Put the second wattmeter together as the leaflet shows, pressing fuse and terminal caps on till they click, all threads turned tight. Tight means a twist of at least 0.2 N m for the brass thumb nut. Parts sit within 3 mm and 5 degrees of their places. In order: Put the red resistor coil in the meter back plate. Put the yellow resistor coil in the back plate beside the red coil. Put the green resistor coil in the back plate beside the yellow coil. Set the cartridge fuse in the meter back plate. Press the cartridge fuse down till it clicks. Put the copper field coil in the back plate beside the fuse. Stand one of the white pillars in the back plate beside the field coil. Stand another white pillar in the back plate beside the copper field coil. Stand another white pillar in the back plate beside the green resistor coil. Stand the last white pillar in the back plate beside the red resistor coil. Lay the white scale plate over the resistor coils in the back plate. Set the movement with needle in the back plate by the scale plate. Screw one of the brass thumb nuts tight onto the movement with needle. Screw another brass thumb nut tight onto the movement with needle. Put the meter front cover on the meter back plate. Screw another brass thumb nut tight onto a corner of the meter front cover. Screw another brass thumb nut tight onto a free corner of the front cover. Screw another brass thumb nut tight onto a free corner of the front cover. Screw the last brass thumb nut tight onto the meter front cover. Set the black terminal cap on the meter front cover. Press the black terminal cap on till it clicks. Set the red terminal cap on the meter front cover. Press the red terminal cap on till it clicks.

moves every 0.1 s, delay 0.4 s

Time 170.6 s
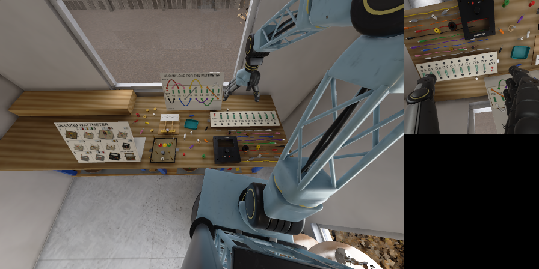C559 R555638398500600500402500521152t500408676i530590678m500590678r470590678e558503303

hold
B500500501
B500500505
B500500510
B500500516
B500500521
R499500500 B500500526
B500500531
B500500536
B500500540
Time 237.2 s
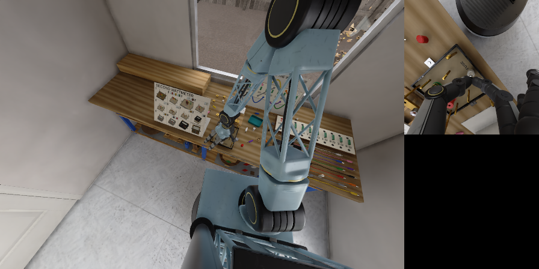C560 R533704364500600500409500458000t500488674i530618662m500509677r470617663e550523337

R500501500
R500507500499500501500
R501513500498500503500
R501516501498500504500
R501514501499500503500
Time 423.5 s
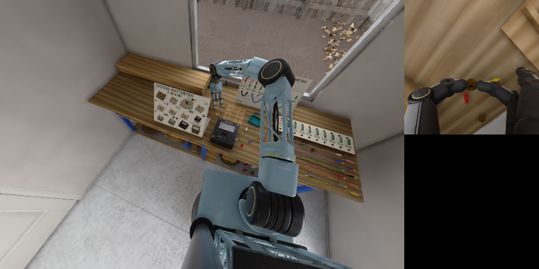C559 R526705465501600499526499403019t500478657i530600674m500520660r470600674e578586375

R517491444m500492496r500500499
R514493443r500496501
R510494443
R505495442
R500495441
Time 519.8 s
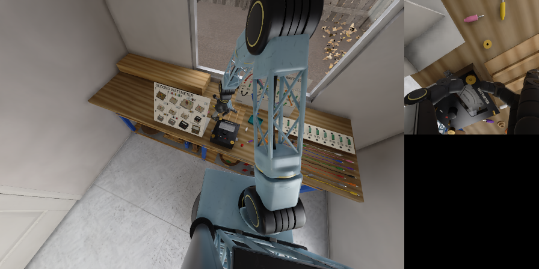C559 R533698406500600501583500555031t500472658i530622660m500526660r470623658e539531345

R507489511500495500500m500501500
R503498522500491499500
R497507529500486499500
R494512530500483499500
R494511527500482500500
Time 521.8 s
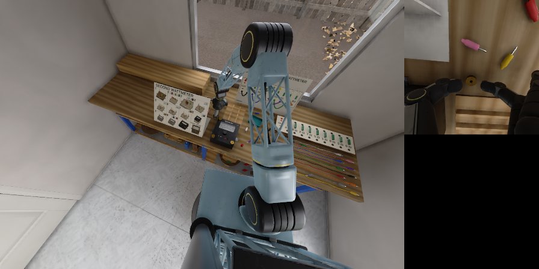C559 R530716429501600501534498594035t500470657i530624657m500528660r470625657e544553363

hold
R501502500
R502503500
R502503500
R501503500
R500504500
R500505500
R500505500
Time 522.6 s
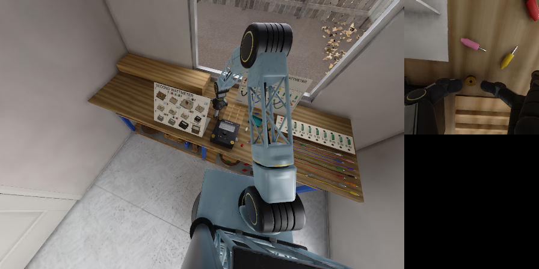C559 R531717429501600502534498594035t500470657i530624657m500528660r470625657e544553363

R501505500
R501504500
R500504500
R500504500
R500505500
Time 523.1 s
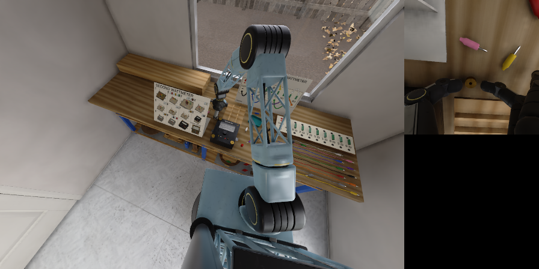C559 R531719429501600501534498594035t500470657i530624657m500528660r470625657e544555364

R500505500
R500500500t500504500m500497500
Rt500507501m500493501
Rt500505501m500490501
Rm500495500
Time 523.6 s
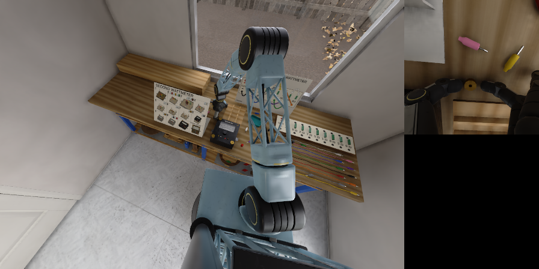C559 R531721430501600502534498594035t500470657i530624657m500528660r470625657e544556365

Rt500502500m500496500
Rt500502500m500499500
Rt500498500
Rt500500499i500499501m500496498r500498501
R500500499t500501499i500493506m500494497r500493506
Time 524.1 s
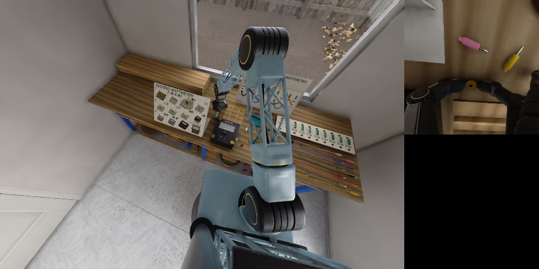C559 R531720429501600501534498594022t500475658i530624657m500520660r470625657e544556365

R500500499t500503498m500492496r500493506
Ri500492506m500494497r500492506
Rt500505499i500492506m500493498r500492506
Rt500505499i500492506r500492506
R500499499i500492505r500492505
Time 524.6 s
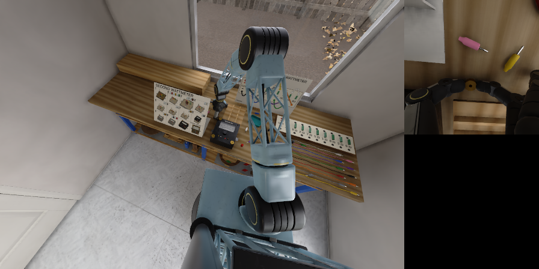C559 R531721429501600501534498594020t500475657i530620661m500518659r470620661e544556365

R500492499t500505498i500492505m500492497r500492505
R500482499i500492505r500492505
R501469499i500492505r500492505
R504459496i500492505r500492505
R511456489500499500500i500492505r500492504
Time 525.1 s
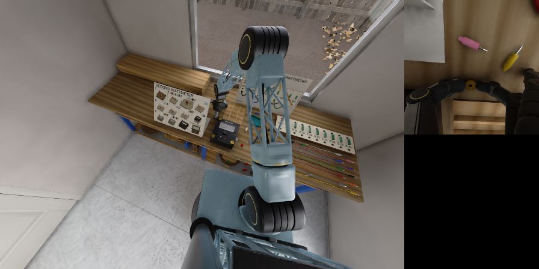C559 R531719429501600502534498594019t500476657i530611668m500518660r470610667e544555364

R520459480499498500500i500492504r500491504
R528470473499498501500
R532480468499498501500
R535490464499498500500i500498501
R536494463499497500500
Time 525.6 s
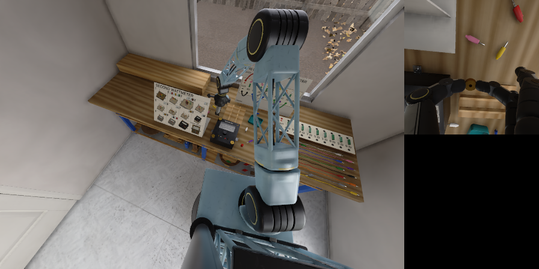C559 R537698423501600502533498594018t500476657i530598675m500518660r470597675e548540354

R537497463499497500500
R537498463498497500500
R534500464
R530501469499498500500
R522506478
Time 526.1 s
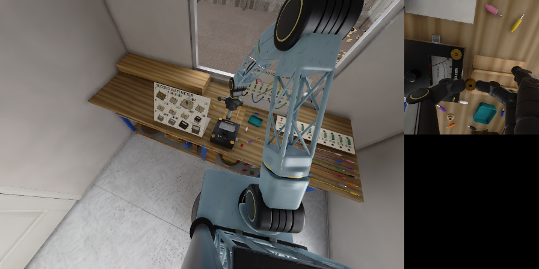C559 R553694406500600502529498596018t500476657i530595676m500518660r470595676e560528343

R513510488499499500500
R505509495
hold
hold
hold
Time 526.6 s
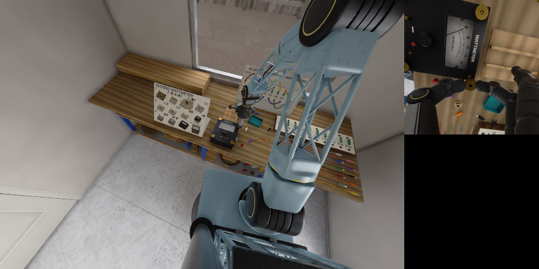C559 R566696392500600500526500597018t500476657i530595677m500518660r470595676e568525338

hold
hold
hold
R499502500
R498504500
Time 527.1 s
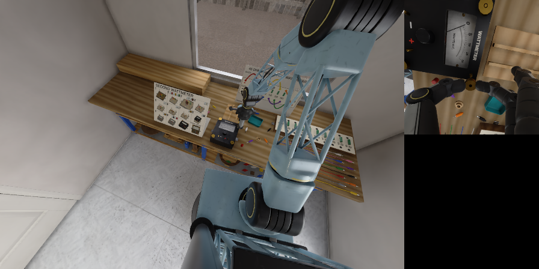C559 R566697392500600500526500597018t500476657i530595677m500518660r470595676e568526339

R498504500
R498504501
R498504501
R498505501
R499505500
R500505500
R500505500
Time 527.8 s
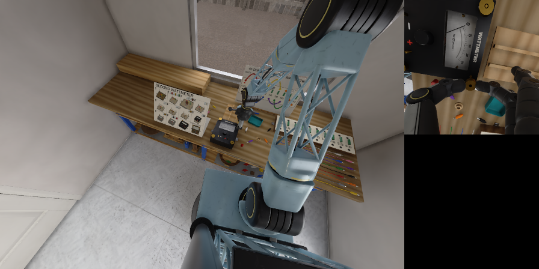C559 R565699392500600500526500597018t500476657i530595677m500518660r470595676e567527341

R500505500
R500505499
R500505499
R500506500
R500505500
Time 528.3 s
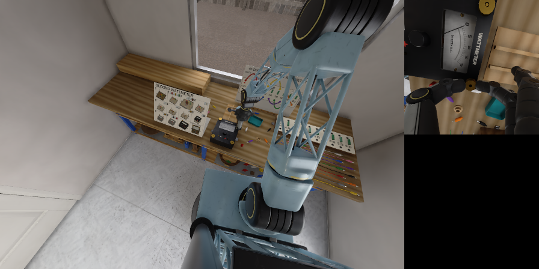C559 R565702393500600500526500597018t500476657i530595677m500518660r470595676e567529343

R500499500
hold
hold
hold
hold
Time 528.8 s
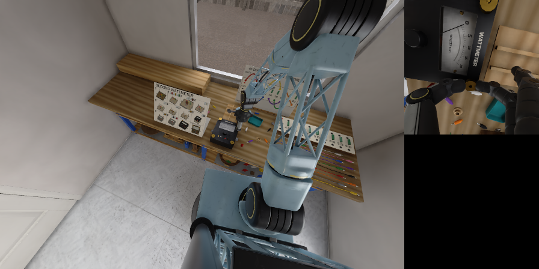C559 R565704393500600500526500597018t500476657i530595677m500517659r470595676e567530344

hold
R500500500500517500500
R500500499500534500500
R500500499500542500500t500504499m500493497
R500500500500542500500
R500500500500542500500
R500500499500542499500t500503499m500495498
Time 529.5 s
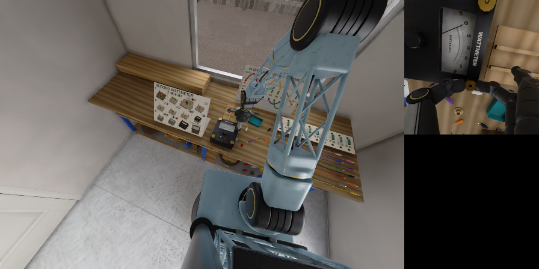C559 R565703392500600500540500591018t500476657i530595677m500518660r470595676e564530344

R500500499500542499500t500501499m500498499
R499500500500539500500t500499500m500501500
R495500499500525500500
R491500498t500499500
R490500494t500498500m500499500
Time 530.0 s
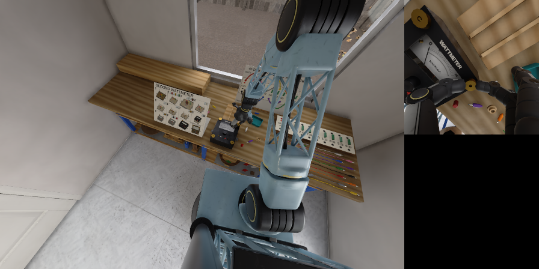C559 R565703392500600500593500538019t500476658i530595677m500518660r470595676e553530344

R494500489500499500500t500496500i500502499m500499499r500502499
R497501486t500497500m500496497
R501501486t500499500m500495497
R512501492m500495497
R521500499
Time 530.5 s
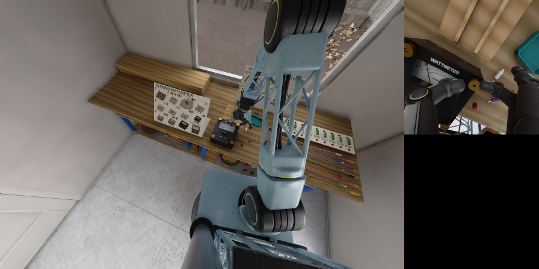C559 R563703391500600500600500508029t500474657i530595677m500527662r470595676e549529344

R517500507t500501500i500514492m500501500r500513494
R507500511i500517490m500502501r500516491
R498500513i500516490r500519488
R498500516t500502500i500513491r500513491
R500500517m500501500
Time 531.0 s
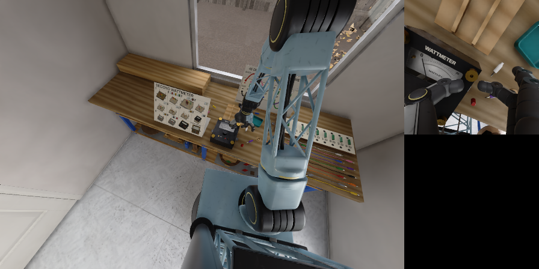C559 R568703387500600500600500508026t500473657i530597676m500522659r470597675e553529343

R502500516t500505499
R503500515t500507499
R500500513t500507498
R489500507t500507498
R479500500
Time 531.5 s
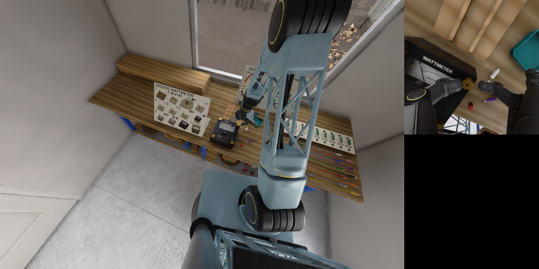C559 R567703394500600500600500509031t500469659i530619662m500524660r470619662e552531345

R482500493t500499500i500502498r500503498
R494500489i500504497r500504497
R502500487i500504496r500504497
R503500486
R501500484
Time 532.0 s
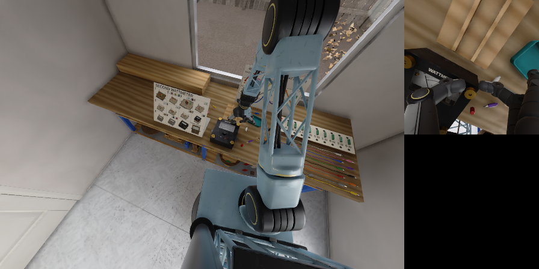C559 R562703397500600500600500509024t500477657i530619661m500524660r470619661e547531346

R499500484m500496499r500501499
R499500485i500503498m500494498
R502500487i500503498m500493498r500502498
R513500493i500504497m500493498
R521500500i500503497m500498500
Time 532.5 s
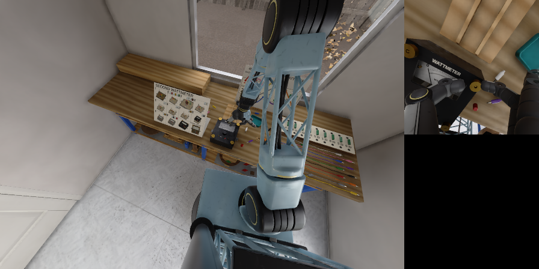C559 R562703391500600500600500509031t500474658i530619662m500528661r470623659e549529344

R517500507i500503497m500501500r500503497
R506500511m500502501
R499500513
R498500516i500501499
R500500517m500501500
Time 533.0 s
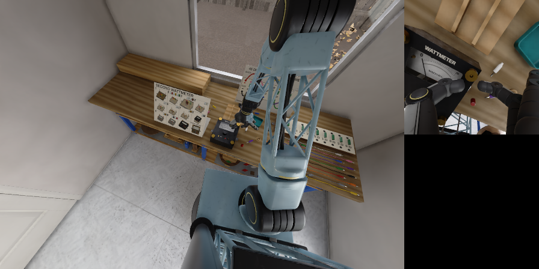C559 R568703387500600500600500509025t500474658i530622659m500522659r470622659e553529343

R502500517t500505499
R503500516t500506498
R500500513t500507498
R489500507t500506498
R479500500t500505499
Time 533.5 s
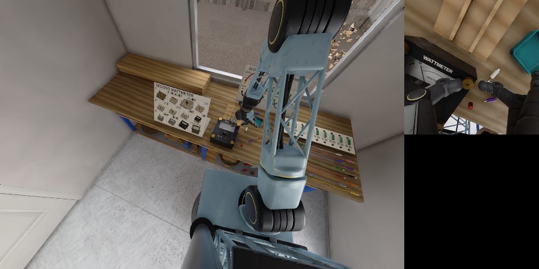C559 R567703393500600500600500509031t500469659i530624657m500524660r470622659e552531346

R482500493t500499500r500504496
R494500489
R502500487
R503500486
R501500484
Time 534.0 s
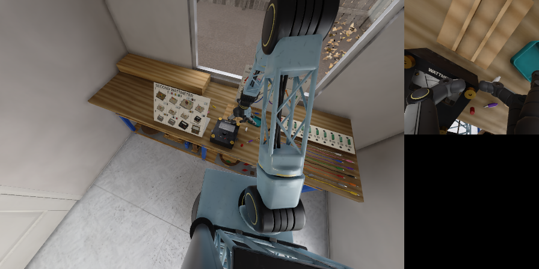C559 R562703397500600500600500509024t500476657i530625657m500524660r470622659e547531346

R499500484m500496499
R499500485m500494498
R500500487m500493498
R501499492m500493498
Rm500497499
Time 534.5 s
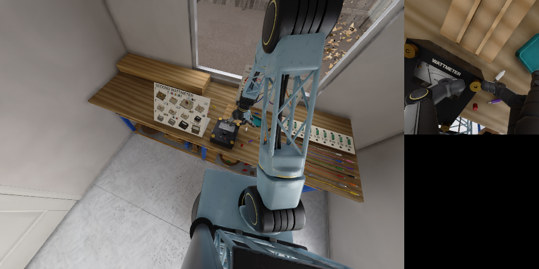C559 R562703391500600500600500509031t500474657i530625657m500529661r470622659e549529344

Rm500501500
hold
Rm500502501
R500500500
R506500501
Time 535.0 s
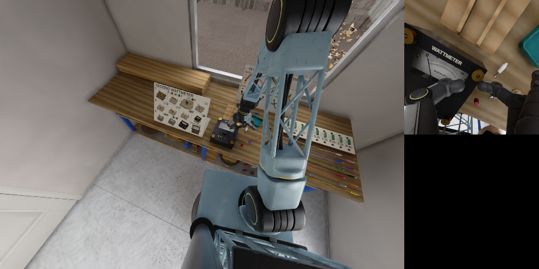C559 R562703386500600500600500509026t500474658i530625657m500523660r470622659e549528343

R518500502
R521500505
R512500509e510503503
R501500512e502504504
R497500515e497504504
R499501516t500502500
R502501516
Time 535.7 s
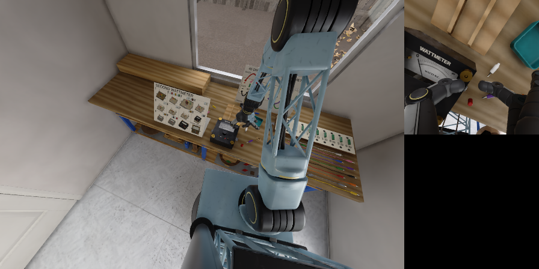C559 R568703388499600500600501509027t500473658i530625657m500524660r470622659e553529344

R503501516t500505499
R502501515t500507499
R494500511t500508498
R483500504
R480500496t500502499
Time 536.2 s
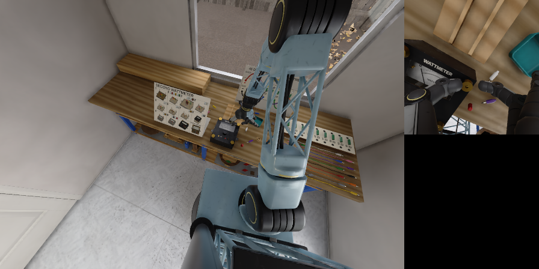C559 R567703395500600500600500509031t500469659i530625657m500524660r470622659e552531346

R488500490t500499500
R498500488t500498500
R503500487t500498500
R502500485
R500500484
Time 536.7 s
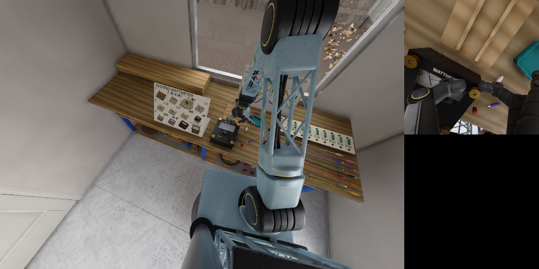C559 R562703396500600500600500509024t500476658i530625657m500524660r470622659e548531346

R499500485m500495498
R499500485
R506500489m500494497
R518500496m500495498
R521500504m500499500
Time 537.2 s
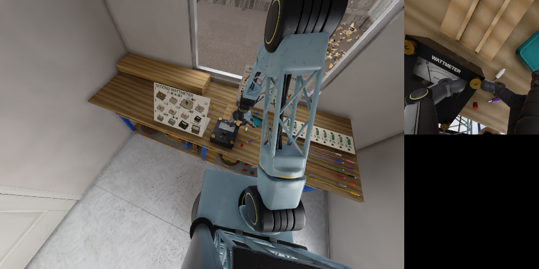C559 R562703389500600500600500509030t500474657i530625657m500527661r470622659e550529343

R512500509m500502501
R501500512
R498500515
R499500517
R502500517
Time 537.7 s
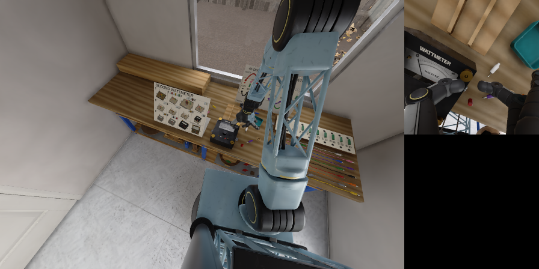C559 R568703388499600500600501509027t500473658i530625657m500523660r470622659e554529344

R503501516t500505499
R502501515t500507498
R494500510
R482500504t500506499
R480500496t500501500
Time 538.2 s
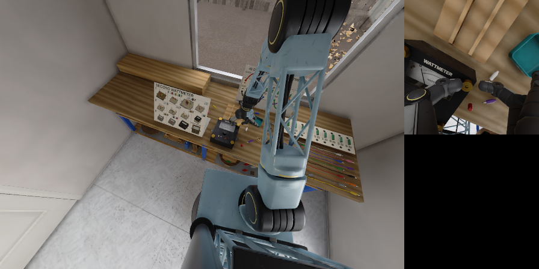C559 R568703395500600500600500509031t500470659i530625657m500524660r470622659e552531345

R488500491t500499500
R499500488t500498500
R503500487
R502500485m500499500
R500500484
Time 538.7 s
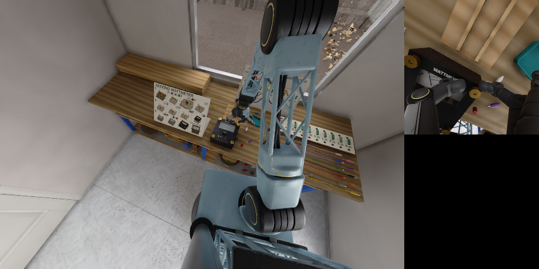C559 R562703395500600500600500509026t500475657i530625657m500524660r470622659e548531346

R499500485m500495499
R499500485m500494498
R506500489m500493498
R518500496
R521500504m500499500
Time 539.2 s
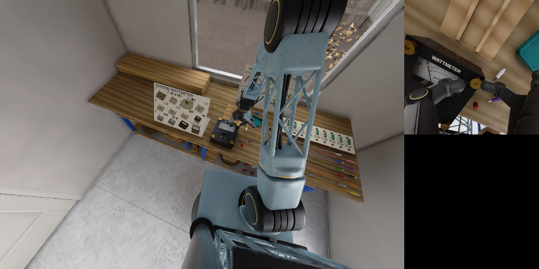C559 R562703389500600500600500509030t500474657i530625657m500528661r470622659e549529343

R512500509m500502500
R501500512
R498500515
R499500517
R501500517
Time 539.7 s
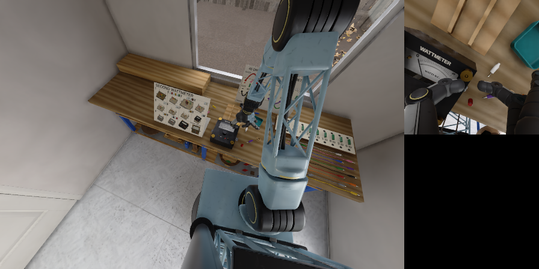C559 R568703388499600500600501509026t500473658i530625657m500522660r470622659e554529343

R503501517t500505499
R502501515t500506499
R495501510t500507499
R483501503t500506499
R479500497t500501500
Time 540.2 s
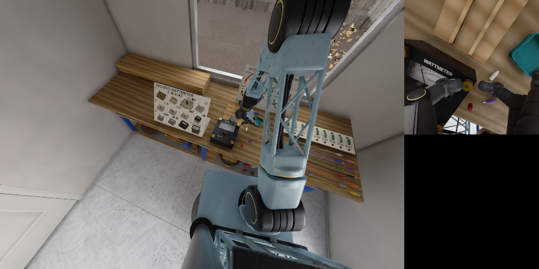C559 R567703395500600500600500509031t500470658i530625657m500524660r470622659e552531346

R488499491t500499500
R499500488t500498500
R503500486
R502500485
R500500484m500497500
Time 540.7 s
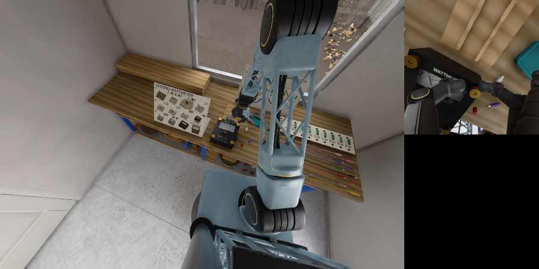C559 R562703396500600500600500509025t500475658i530625657m500524660r470622659e548531346

R499500485m500495499
R499500485m500494499
R500500489m500493498
hold
Rm500499500
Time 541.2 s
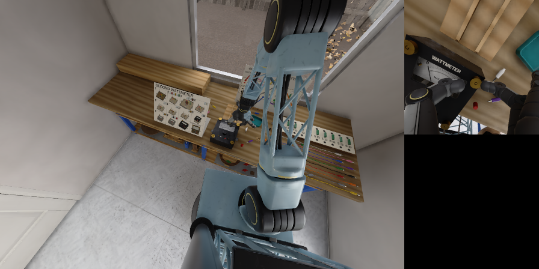C559 R562703388500600500600500509030t500474658i530625657m500527661r470622659e549529343

R500500500m500502500
Rm500502501
R506500500t500499500m500503501
R515500501
R515500507
R502500516m500501500
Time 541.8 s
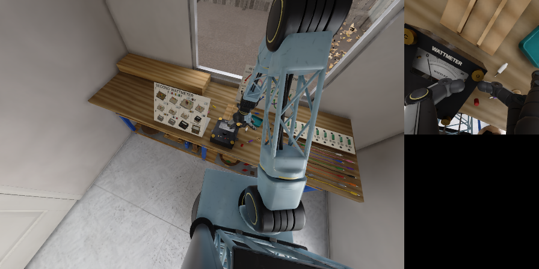C559 R562703386500600500600500509025t500474658i530625657m500523660r470622659e550528343

R493500518500494500500
R494500511500482499500
R499500503500474500500t500504500m500496500r500503498
R501500500500471500500t500505500m500495500
R500500500500478500500t500505500m500495500
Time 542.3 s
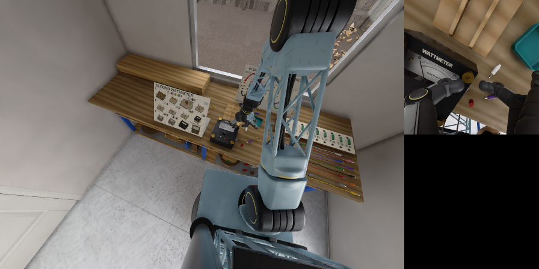C559 R565703391499600500600500510029t500473658i530625657m500525660r470622659e551530344

R500501500500489500500t500499500m500495500
Rm500495500
Rt500502498i500499501m500495497r500499501
R500500499500501500500t500510495i500494505m500485491r500494505
Rt500517491i500493506m500476484r500493506
